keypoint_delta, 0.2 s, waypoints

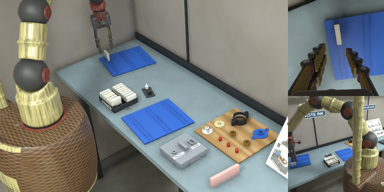R -301 1072 2006, 1 100 -1, 95 0 32, 44. Base. Camera 1171, -5 57 82, 100 9 0

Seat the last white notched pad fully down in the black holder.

R495517532503501498497501511 B500501500
